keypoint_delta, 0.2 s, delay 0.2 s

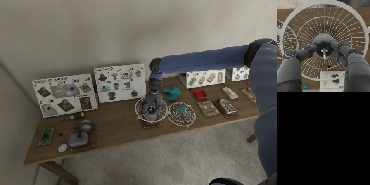R 90 760 588, -2 100 -1, -99 -2 -13, 43, tips 0 -32 176, 15 31 178, -15 36 178. Base. Camera 888, 0 71 71, 100 0 0

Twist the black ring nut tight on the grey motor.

R497499499477500467526501542t500525491i500482495m500480495 B500500500
